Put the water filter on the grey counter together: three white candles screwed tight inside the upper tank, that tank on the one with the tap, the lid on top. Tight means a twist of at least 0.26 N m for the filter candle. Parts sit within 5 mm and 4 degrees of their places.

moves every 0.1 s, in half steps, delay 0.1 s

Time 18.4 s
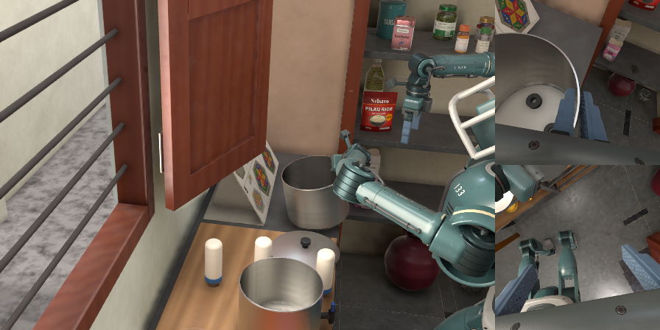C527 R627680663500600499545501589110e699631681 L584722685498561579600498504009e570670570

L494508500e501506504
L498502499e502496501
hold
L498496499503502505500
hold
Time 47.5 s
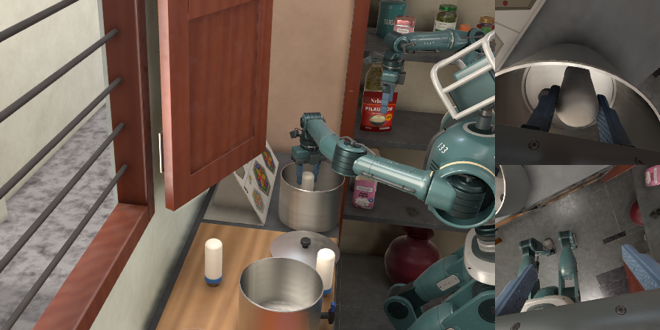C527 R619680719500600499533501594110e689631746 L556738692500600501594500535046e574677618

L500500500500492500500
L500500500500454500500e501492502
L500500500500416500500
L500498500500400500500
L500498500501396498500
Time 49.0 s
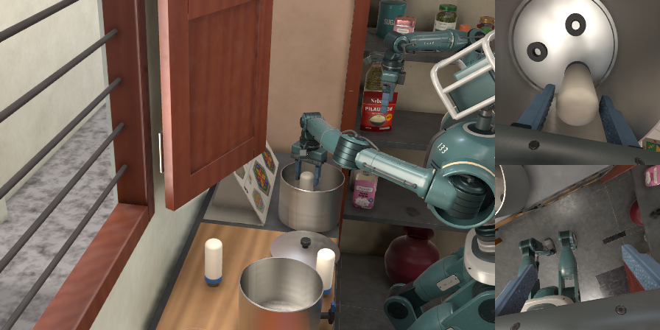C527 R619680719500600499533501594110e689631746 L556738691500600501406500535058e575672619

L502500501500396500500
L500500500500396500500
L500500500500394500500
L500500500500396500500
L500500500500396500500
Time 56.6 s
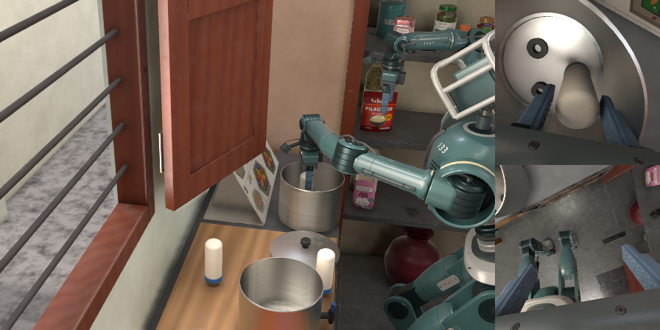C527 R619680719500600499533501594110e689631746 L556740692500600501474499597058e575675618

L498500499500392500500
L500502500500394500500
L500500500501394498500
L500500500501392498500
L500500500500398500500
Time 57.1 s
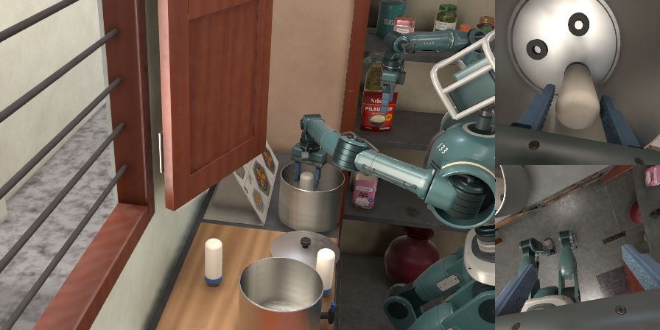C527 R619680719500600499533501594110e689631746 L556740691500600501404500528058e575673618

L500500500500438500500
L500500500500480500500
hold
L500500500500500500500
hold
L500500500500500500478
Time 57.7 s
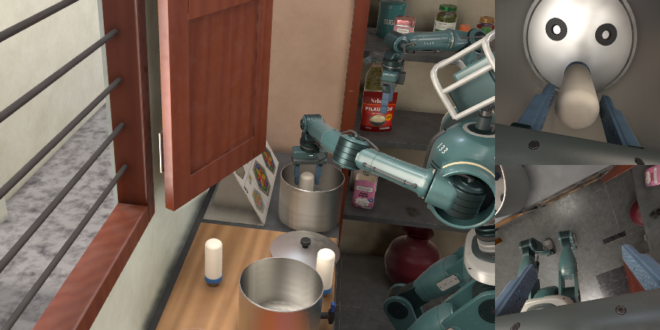C527 R619680719500600499533501594110e689631746 L556740692500600501400500490058e575672619

L500500500498500499500
hold
L502502501
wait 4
L500512500
L500520500500506500500
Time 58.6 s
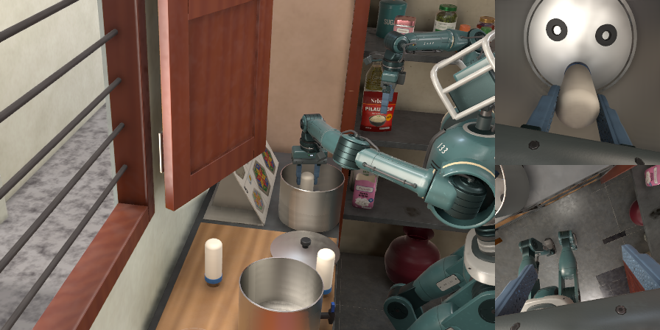C527 R619680719500600499533501594110e689631746 L556739691500600500400500490046e575673619

L500522500500530500500
L500522500498554499500
L502522501500566500500e499506504
L500522500500570500500e499508498
L502522501500572500500
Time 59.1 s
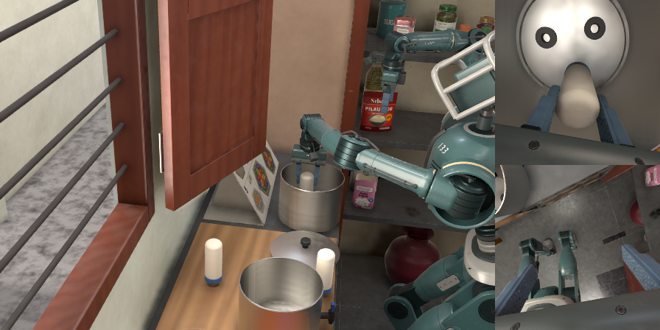C527 R620680719500600499533501594110e689631746 L556740691500600500405500530046e575673619

L502522501500572500500
L502522501499570502500
L502522501499570502500
L502522501499570502500
L502522501499570502500
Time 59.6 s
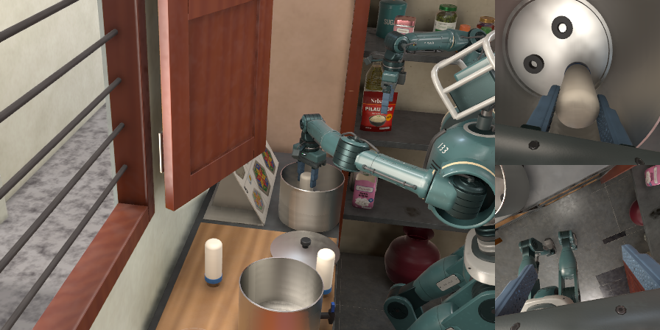C527 R620680719500600499533501594110e689631746 L556740692500600500443500582046e575675619

L502522501499570502500
L502522501499572502500
L502522501499572502500
L502522501499570502500
L502522501501572502500
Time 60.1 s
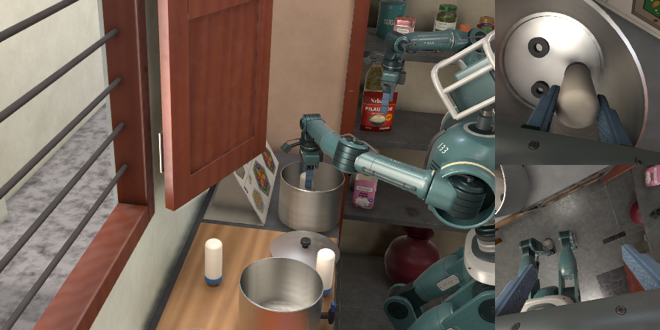C527 R620680719500600499533501594110e689631746 L556740692500600500504500600046e575676619

L499502502500492500500
L498500499
hold
hold
hold
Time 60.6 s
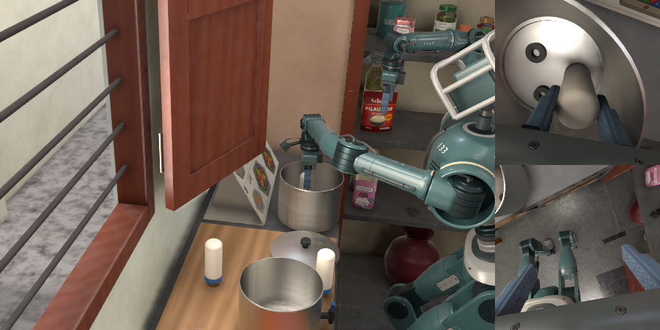C527 R619680719500600499533501594110e689631746 L556740692500600500507500600046e575676619

L499510498
L499518498499500498500
L499520498499510498500
L499520498499524498500
L499520498499532498500
L499520498499530498500
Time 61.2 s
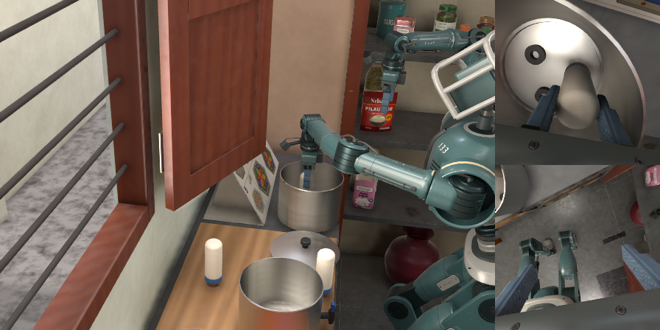C527 R620680719500600499533501594110e689631746 L556740692500600500518500598046e575677619

L499520498499520498500
hold
L501520498
hold
L501518498498504499515
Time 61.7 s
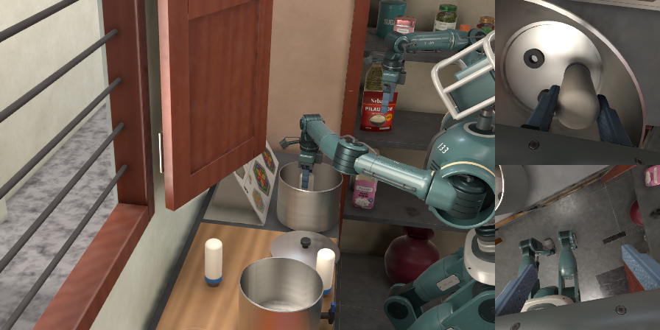C527 R620680719500600499533501594110e689631746 L556740692500600500527500596046e575677619

L501512498
L500502500
hold
L500492500
L500484500
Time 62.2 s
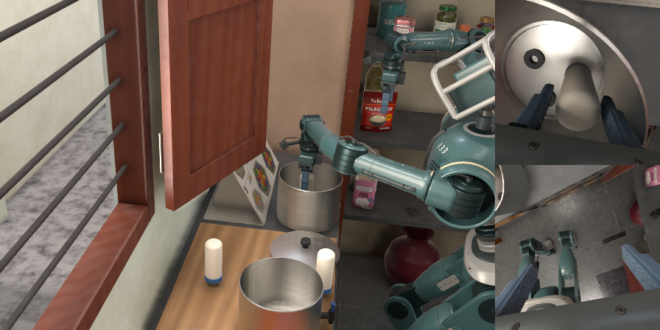C527 R619680719500600499533501594110e689631746 L556740692500600500528500596061e575677619

L500468500
L500444500
L501424498
L501416488500488500500
L501424473500474500500
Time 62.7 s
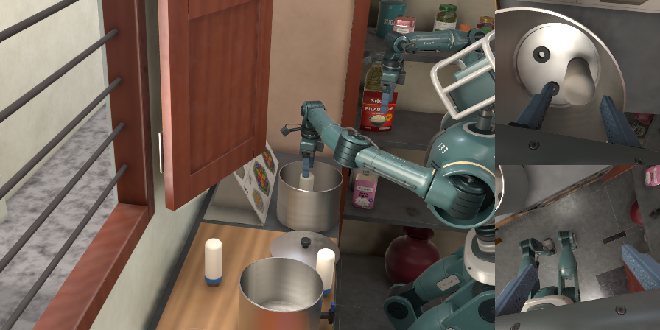C527 R619680719500600499533501594110e689631746 L556724691500600500525500597061e575669618

L502452445501454498500
L504478416501436498500
L502494401500424500500e473470393
L503502395500418500500
L506504394501416498500
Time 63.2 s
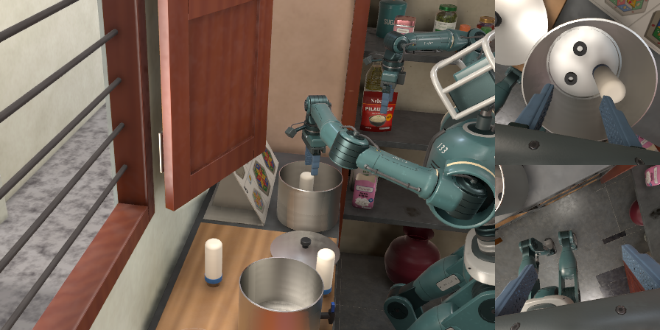C527 R619680719500600499533501594110e689631746 L557717668500600501465499594061e569660593

L506504394501416498500
L504502393498416499500
L504502393498414499500e513484398
L504502393501414498500e521488398
L504502393501416498500e527494400
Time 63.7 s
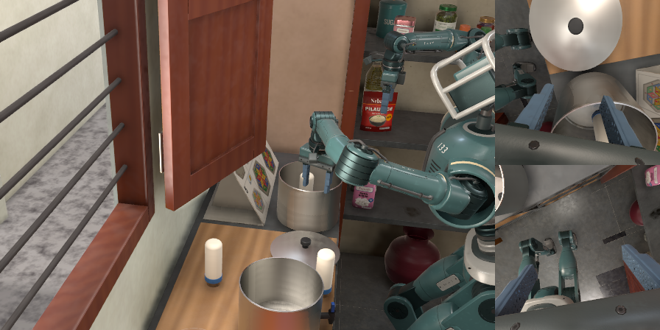C527 R619680719500600499533501594110e689631746 L558717639500600501408499540061e571656564

L504504393498416499500
L503502395498416499500
L503502395500416500500
L504502393500416500500
L504502393499418498500e556520414
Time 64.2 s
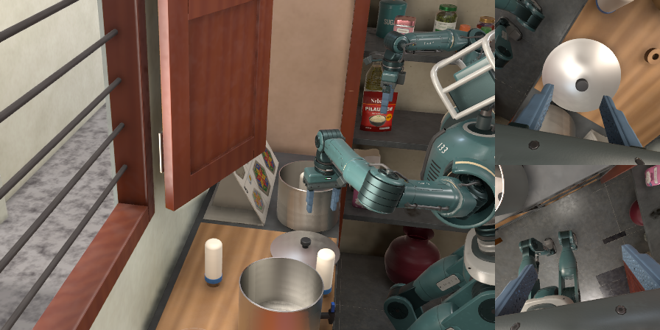C527 R619680719500600499533501594110e689631746 L559718613499600501405499469061e580658542

L503502395499418498500
L505502396498426499500
L504504400498438499500
L503502418498460499500
L502502440498482499500
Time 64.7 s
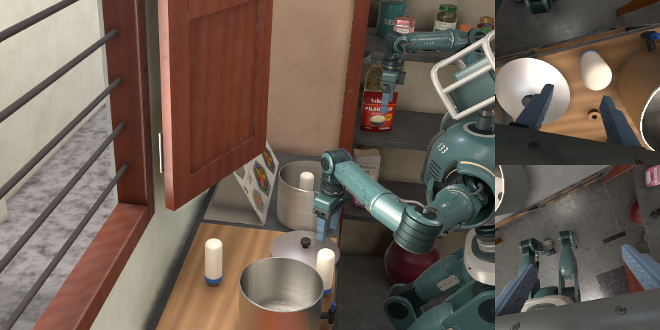C527 R619680719500600499533501594110e689631746 L561719583499600501448500415061e599670518

L500500469
hold
hold
hold
L498524501
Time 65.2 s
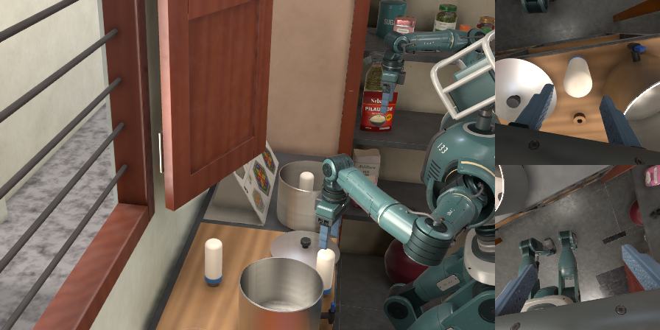C527 R619680719500600499533501594110e689631746 L561718579499600500449499414061e602672516

L498548501
L498562501
L498562499
L500552500498500499500
L500536500
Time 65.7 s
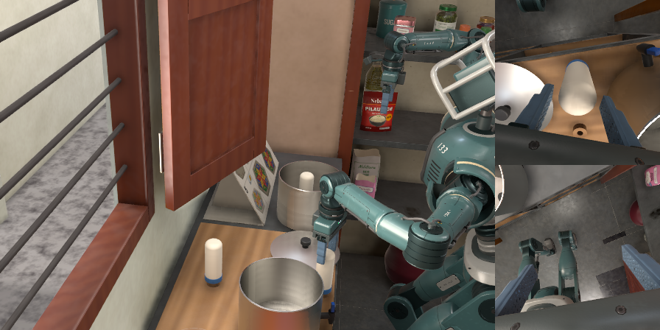C527 R619680719500600499533501594110e689631746 L560732579499600500449499414061e601675516

L500518500
hold
L500500500
hold
L500500500500500500475
hold
L500498500
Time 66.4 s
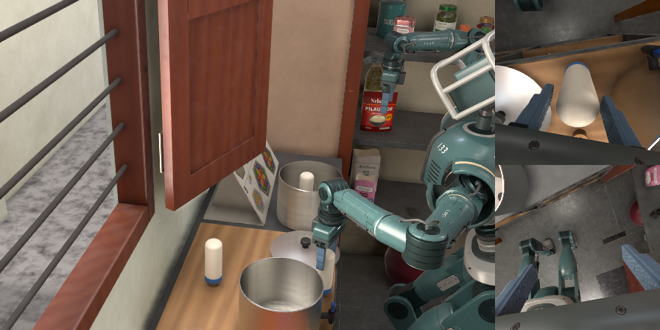C527 R619680719500600499533501594110e689631746 L560736579499600499449499414057e601676516

hold
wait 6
L500498500
hold
hold
L500480500
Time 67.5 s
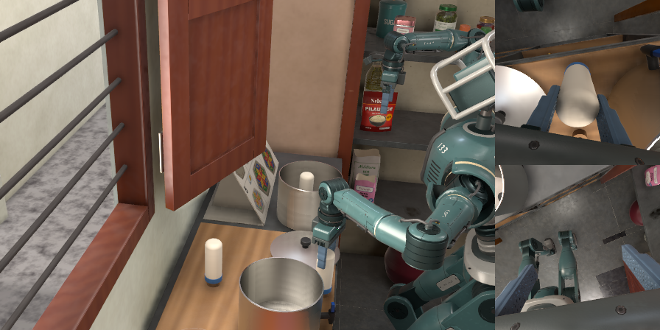C527 R619680719500600499533501594110e689631746 L560735579499600499449499414046e601676516

L500460500e505486497
L500436500502494501500
L500416500500486500500
L499404502501470498500
L500400506501454498500
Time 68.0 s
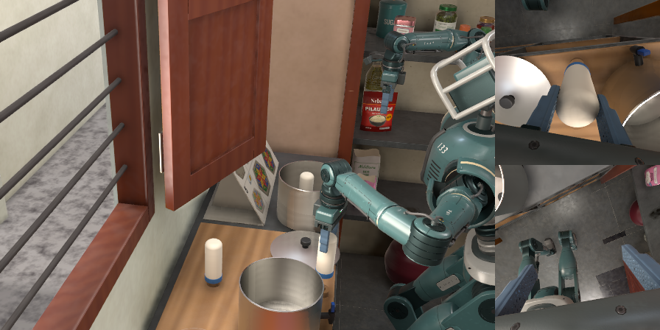C527 R619680719500600499533501594110e689631746 L560717579500600500460500408046e601671516

L498404516500446500500
L497414528500444500500e483448526
L494430544500446500500
L493444558500448500500
L488462575500446500500
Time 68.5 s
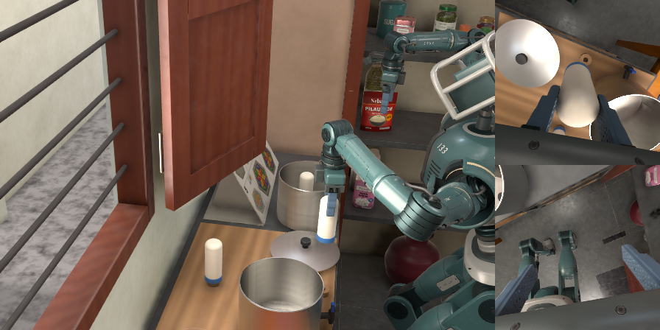C527 R619680719500600499533501594110e689631746 L559695588500600500510500401046e595658525

L486476589500442500500
L486490598500440500500
L487498600500438500500e466450580
L486500600500436500500e471452585
L486500600502436501500e474460588
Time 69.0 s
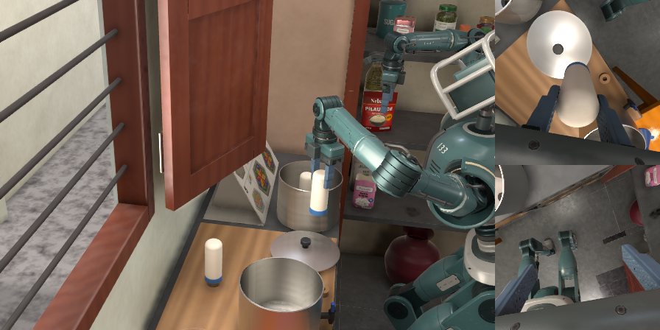C527 R619680719500600500533500594110e689631746 L555693615500600499563499422046e585644546

L485502602502438501500
L485502602499438502500
L486502600499436502500
L487500600502436501500
L487500600502438501500
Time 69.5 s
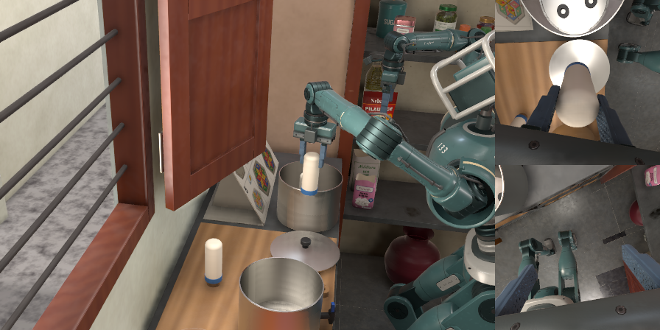C527 R619680719500600499533500594110e689631746 L551693643500600500596500472046e580637573

L486500600500440500500
L486500598500446500500
L487500594500454500500
L490500576501472502500
L492500554501488502500
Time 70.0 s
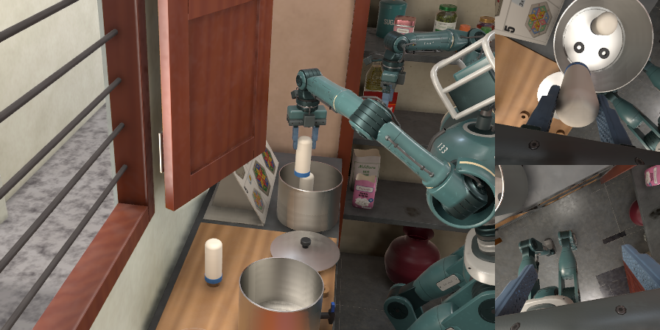C527 R619680719500600499533500594110e689631746 L548694669500600499599500516046e581639601

L495500526
hold
hold
hold
L501520498
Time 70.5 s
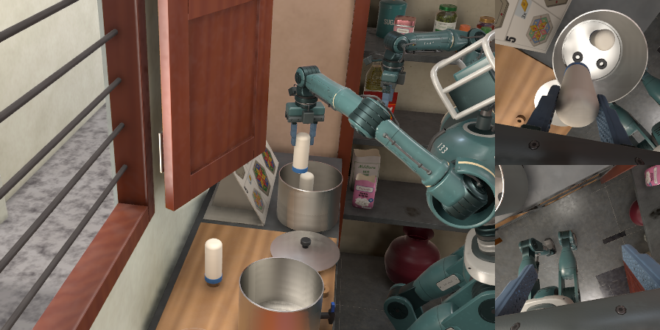C527 R619680719500600499533501594110e689631746 L547694672499600500598501518046e581641604

L502544499500502500500
L502568499499504498500
L500582500499506498500
L500592500500508500500
L500592500500508500500
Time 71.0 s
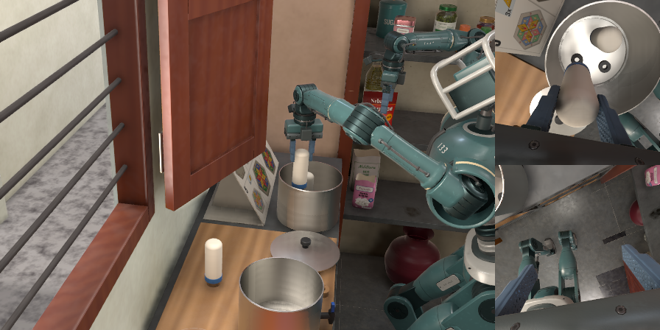C527 R619680719500600499533501594110e689631746 L548713672500600500599500513046e577647603

L500590500500508500500
L500584500500506500500
L500566500500504500500
L500546500e495518509
L500530500500502500500e498510506
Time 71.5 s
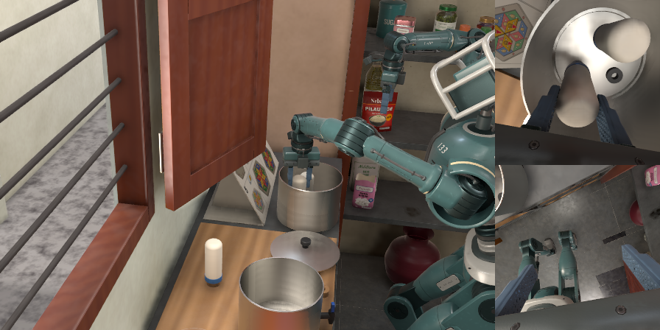C527 R619680719500600499533501594110e689631746 L548734672501600500600500508046e573656605

L500518500e499506504
L500514500
L500512500
L500506500
hold
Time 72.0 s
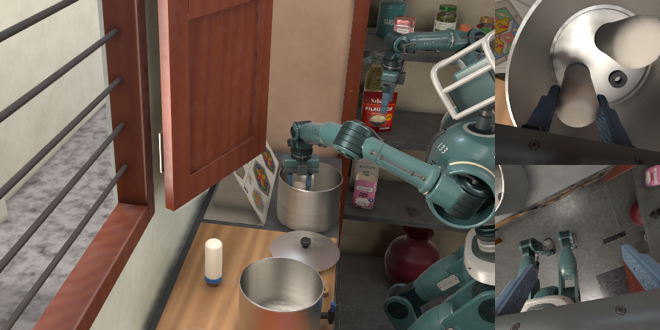C527 R619680719500600499533501594110e689631746 L548738672500600500600500507046e573657606

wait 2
L500500500500542500500
L500500500500586500500
L500500500500602500500
L500500500500602500500
L500500500500602500500
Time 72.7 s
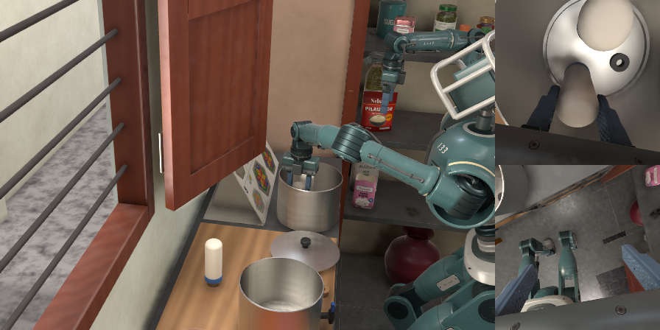C527 R619680719500600499533501594110e689631746 L548738672500600499586499449046e571661604

L500502500500604500500
L500502500499604502500
L500502500499602502500
L500502500499602502500
L500502500499604502500
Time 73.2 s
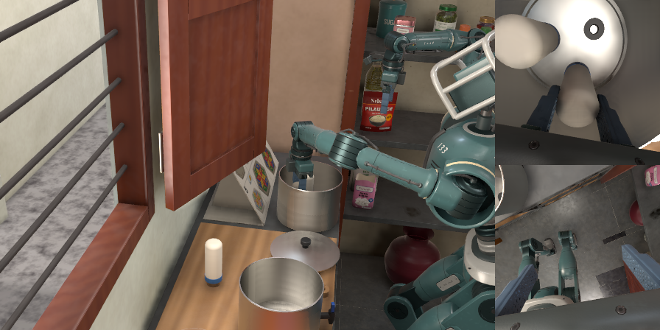C527 R619680719500600499533501594110e689631746 L548738672500600499506499400046e570665602

L500502500499604502500
L500502500499602502500e497508495
L500502500499602502500
L500502500501604502500
L500502500501604502500
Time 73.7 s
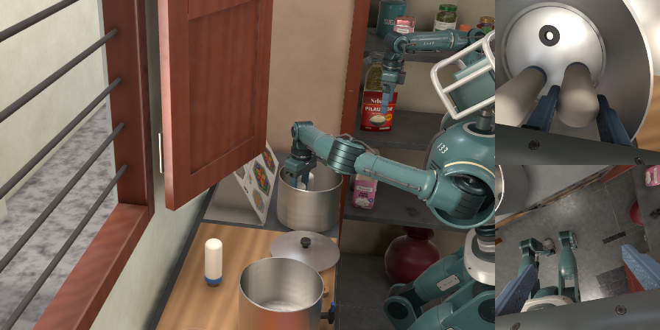C527 R619680719500600499533501594110e689631746 L548738672500600500427499432046e569668601

L500502500501602502500
L500502500501602502500e497504495
L500502500502604501500
L500502500502604501500
L500502500502602501500
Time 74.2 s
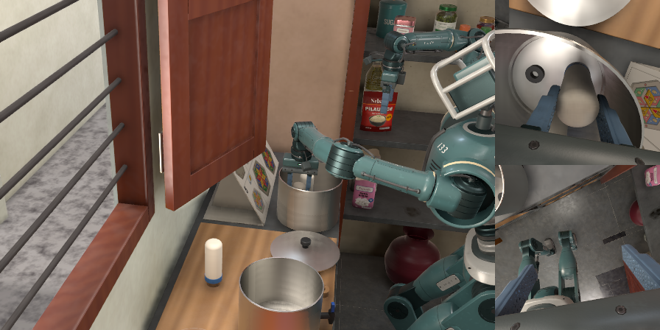C527 R619680719500600499533501594110e689631746 L548738672499600500403499523046e568670600

L500502500502602501500
L500502500502604501500
L500502500502604501500
L500502500502602501500
L500502500502602501500
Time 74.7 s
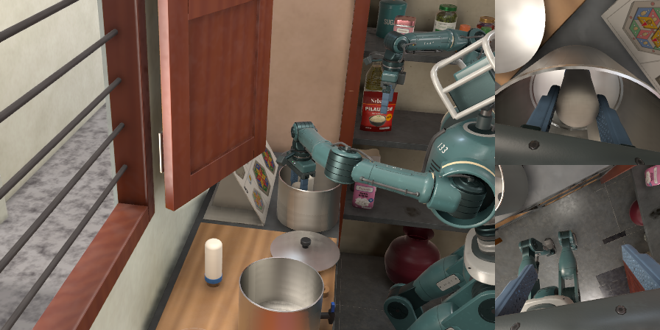C527 R619680719500600499533501594110e689631746 L548738672500600500474499597046e567674599

L500502500502602499500e499506498
L500502500502604499500
L500502500501604498500
L500502500501604498500
L501502498501596498500
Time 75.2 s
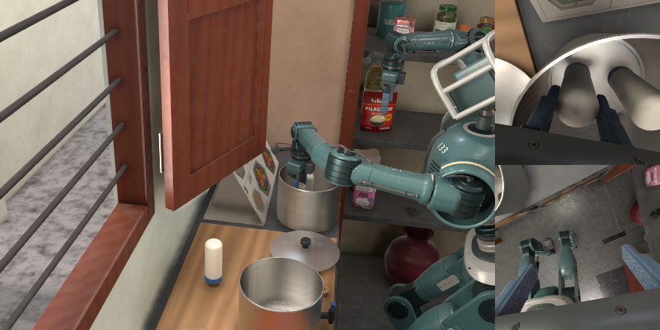C527 R619680719500600499533501594110e689631746 L548738672500600500566500575046e567675599

L501502498501558498500
L501502498501520498500
hold
hold
L500498500500500500500
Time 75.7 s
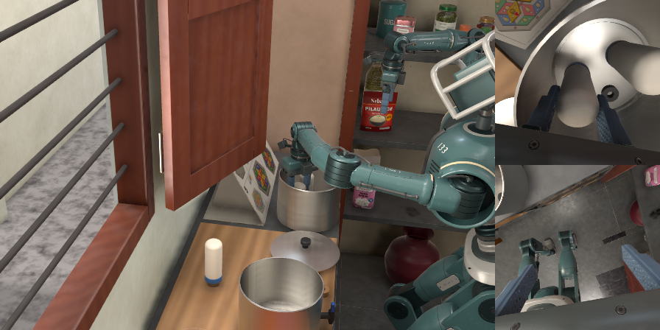C527 R619680719500600499533501594110e689631746 L548738672500600500588500547046e567676599

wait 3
L500500500500500500512
L500502500500492500500
L500502500500456500500
L500500500500418500500
L500498500500402500500
